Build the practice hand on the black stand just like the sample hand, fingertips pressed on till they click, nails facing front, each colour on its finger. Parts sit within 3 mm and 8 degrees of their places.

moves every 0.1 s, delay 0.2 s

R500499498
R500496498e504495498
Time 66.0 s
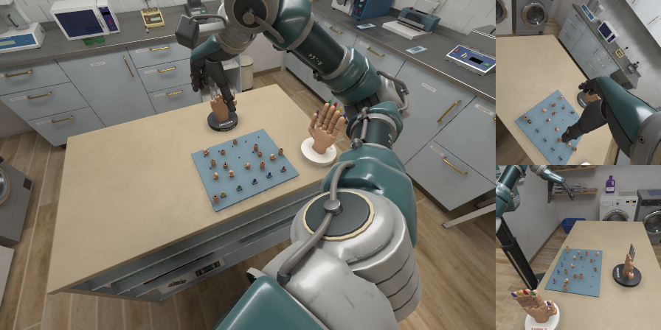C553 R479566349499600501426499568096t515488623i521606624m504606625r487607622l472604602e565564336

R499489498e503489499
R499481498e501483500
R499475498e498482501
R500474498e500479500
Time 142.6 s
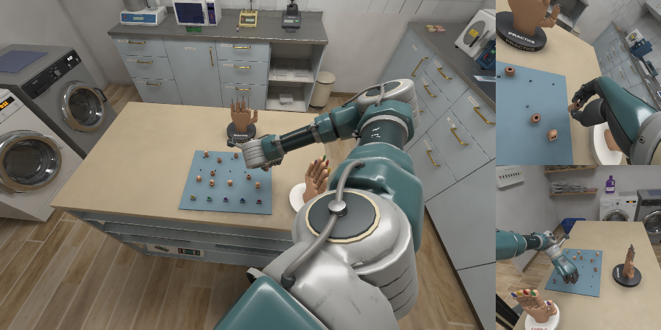C553 R514652372502600503551497586009t515536624i524561625m506559625r490541557l478541552e571563333

R486462558500485500500
R485462557500484500500
R485462557501484500500
R486463557501485501500e484496510
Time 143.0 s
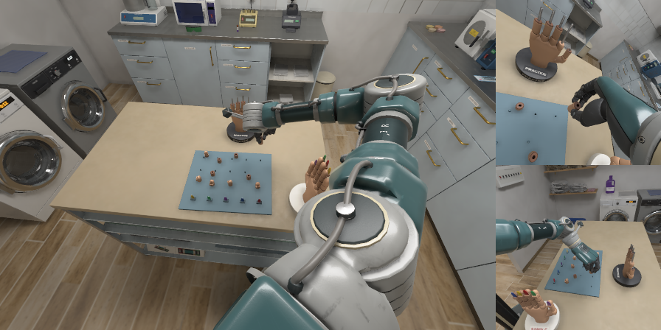C553 R508640393501600502535497594009t515536624i524561625m506559625r490542556l478542551e570561334

R486463556501486501500
R486464553501487500500
R487469547501489500500t500512496r499501500
R489475539501492500500
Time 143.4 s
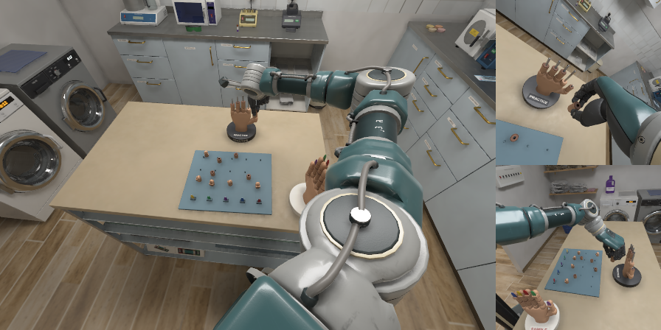C553 R502624416500600503515497599009t515536624i524561625m506559625r490542556l478542551e563559338

R492482531501495500500
R495492519501497500500
R497499510
R499502503
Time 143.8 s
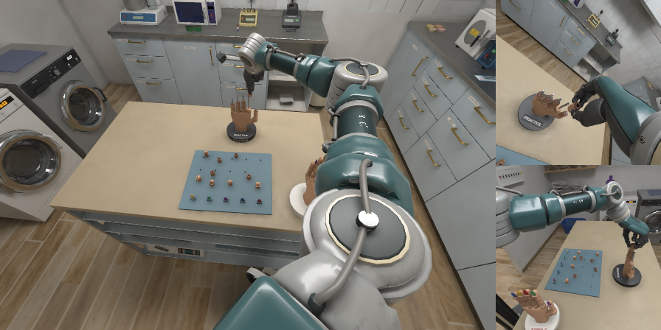C553 R498614433500600503503497600009t515536624i524561625m506559625r489543556l478542551e552559342

hold
hold
hold
hold
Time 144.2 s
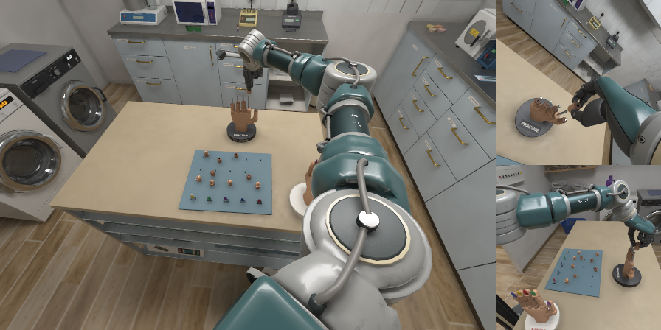C553 R497614437500600503502497600009t515536624i524561625m506559625r489543556l478542551e549560343

hold
R499499497
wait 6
R501501496501500502500
R501503494502500503500
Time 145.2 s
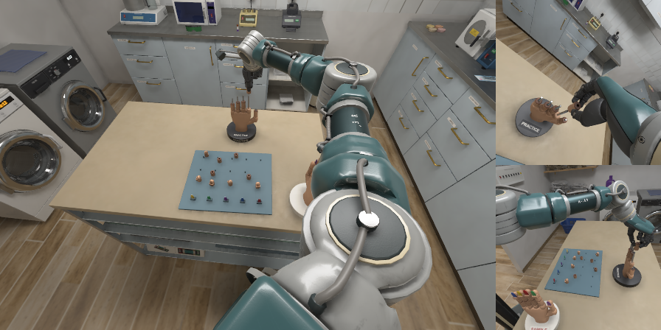C553 R497614437500600504502496600009t515536624i524561625m506559625r489543556l478542551e549560343

R501506495
R501507496501500501500
R500510498
R500512498t500512496i498492497m500495498
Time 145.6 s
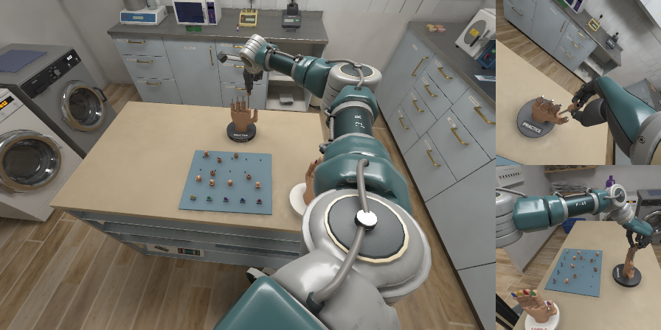C553 R497616436497600505502495600009t515536624i524561625m506559625r489543556l478542551e551560342

R500518498
R500524498
R500527498
R501526498
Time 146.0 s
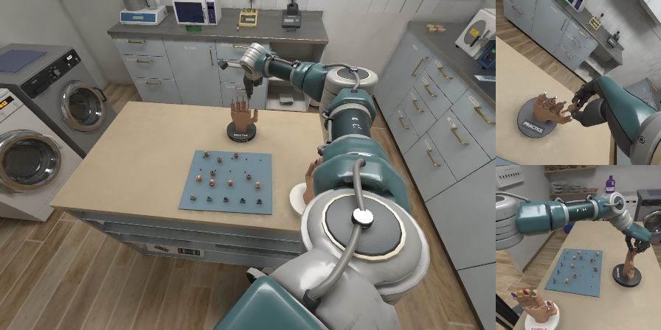C553 R497622436497600505502495600009t514536624i524561625m506559625r489543556l478542551e551562342

R500519498
R500512498
R501505498
hold
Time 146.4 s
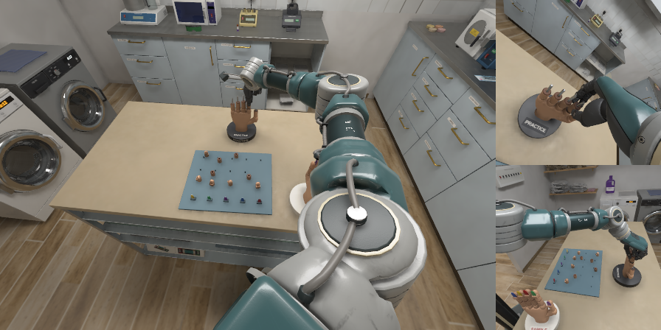C553 R497632436497600505502495600010t514536624i523560625m506559625r489543556l478542551e549566342

R500499498
hold
hold
Rt501506498i499496499m500497499
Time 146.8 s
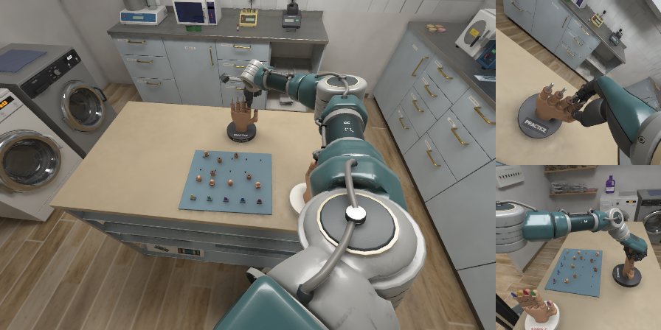C553 R497633436497600505502495600010t514536624i523560625m506559625r489543556l478542551e548567343

R500498498t500501500i500499500m500499500
Rt500499500i500501500m500501500
Rt500499500i500502500m500502500
R500498497t500498500i500502500m500503500
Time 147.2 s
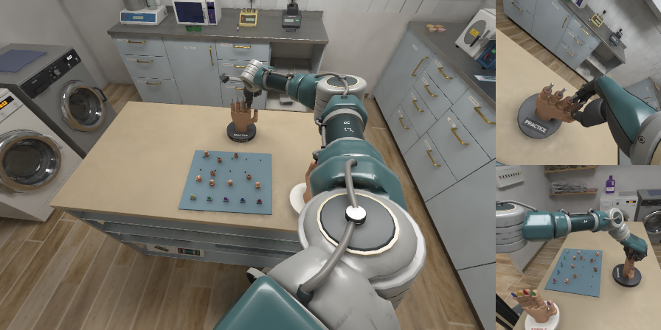C553 R497633436497600505502495600012t514534625i524561625m506560625r489543556l478542551e548567343

Rt500498500i500503500m500503500
Rt500494500i500506500m500505500r500498503l500498503
Rt501494500i500505500r501497504l500499503
Ri500501500r501497504l501498505
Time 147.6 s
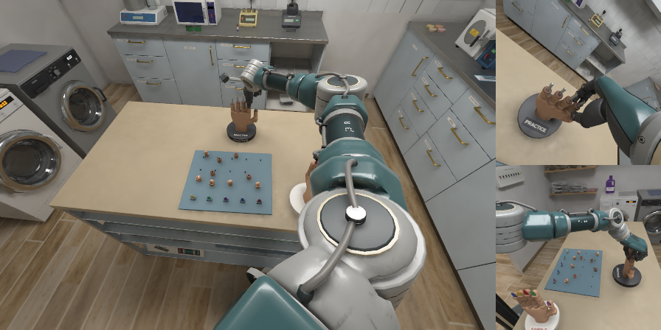C553 R497633436497600505502495600019t514531624i524566625m506564625r489542557l478542551e548567343

Ri500499500m501501500r500499505l501500503
R500494498r500500504l500500503
R500488498r500501503l500500502e499494501
R499476496r500500502
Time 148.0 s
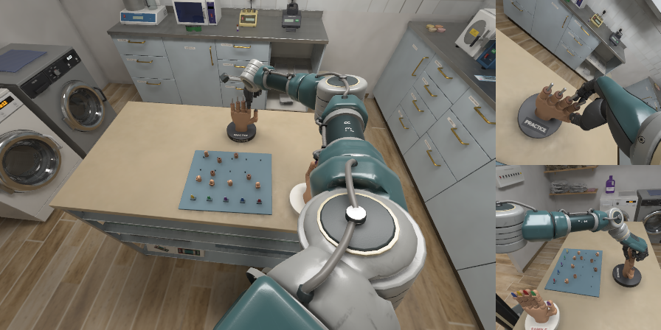C553 R497632436497600505502495600026t515526624i524567625m506567625r490540563l478540556e549566342

R499464493r500500502l500500501
R496462485l500500501
R492469475500499500500
R488490465499498499500l501499501
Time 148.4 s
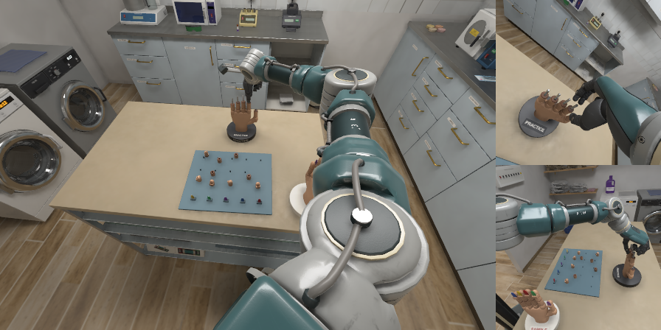C553 R497620433497600506502494600026t515526624i524567625m507567625r490540566l478540558e553562342

R486510459499497499500l501499501
R485531455499496499500
R485544455499494499500
R486552457499494499500
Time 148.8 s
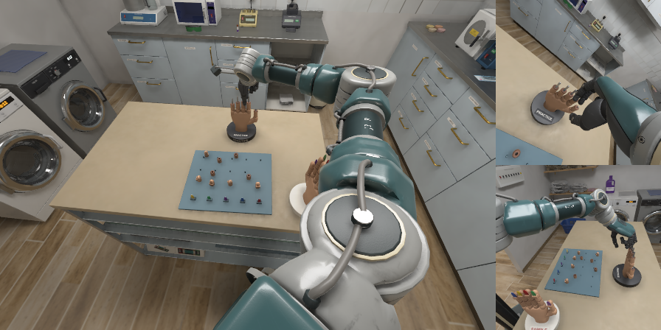C553 R492621421498600505499495600026t515526624i524567625m507567625r490540566l479539559e558561340

R486554459499494499500e497510500
R487552462499494499500
R489548466499495499500
R492542472500497499500
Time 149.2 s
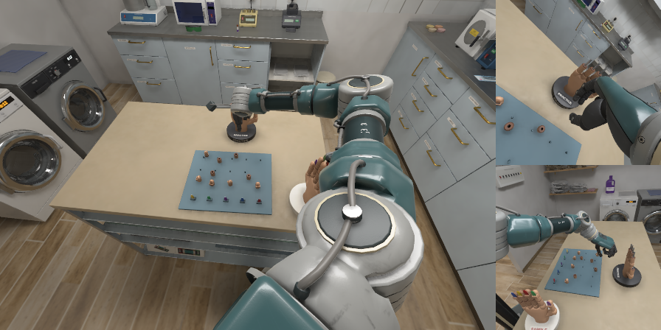C553 R486642404499600504491496599026t515526624i524567625m507567625r490540566l479539559e559565339

R494534479
R497525487
R498516493
R499508497
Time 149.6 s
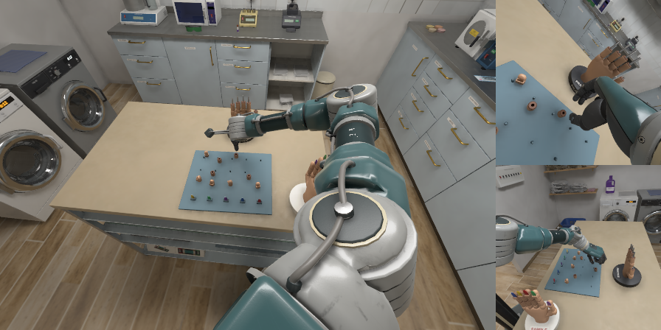C553 R483658394500600504487496599026t515526624i524567625m507567625r490540566l479539559e557570339

hold
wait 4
R501499499
R501499500
hold
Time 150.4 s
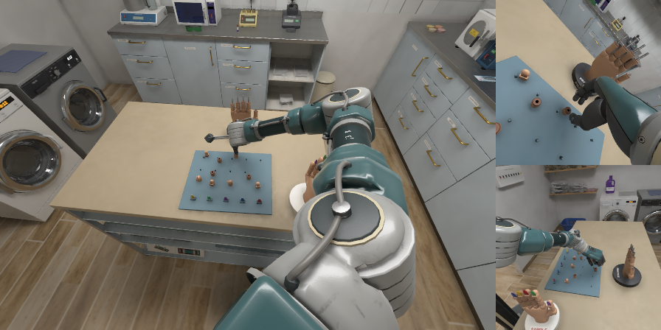C553 R483661394499600504487496599026t515526624i524567625m507567625r490540566l479539559e555572339

hold
hold
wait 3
R499504498
R499511498
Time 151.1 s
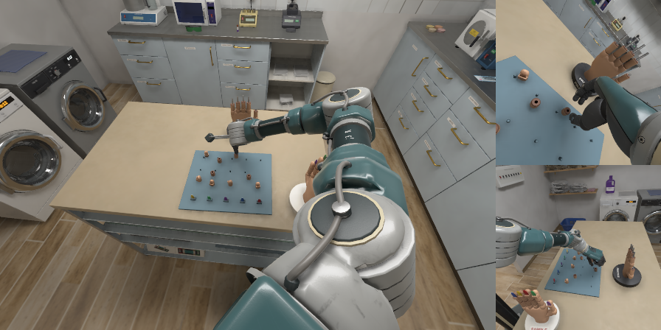C553 R483661394499600504487496599026t515526624i524567625m507567625r490540566l479539559e555572339

R499519498
R500522498
R500519498500499500500
R501512498
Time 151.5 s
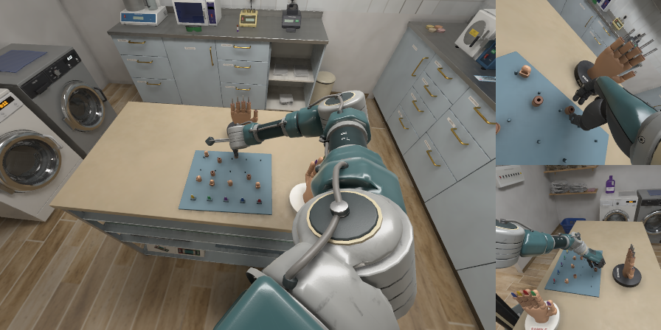C553 R483668394499600503487497599026t515526624i524567625m507567625r490540566l479539559e552576339

R500505499
hold
hold
hold
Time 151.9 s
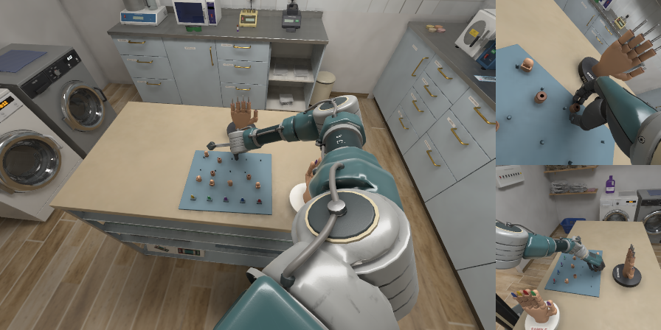C553 R483672394499600503486497599026t515526624i524567625m507567625r490540566l479539559e551578339

Rt500503500i500498500m500497500
R500500498t500506500i500496500m500495500
Ri500496500m500495500
Rt500505500i500496500m500495500
Rt500505500i500496500m500495500
Rt500500499i500495500m500499500
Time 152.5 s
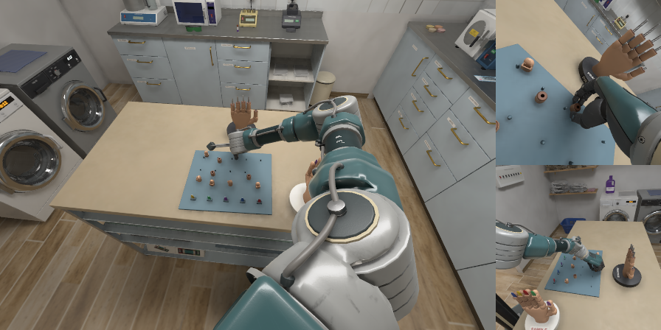C553 R483672394499600503486497599016t515532625i524563625m507562625r490540566l479539559e551578339

Rt500500499i500495500
Rt500506498i500499499m500496498
Rt501513497i499498499m499494498r500501498l500500498
Rt502514497r500500497
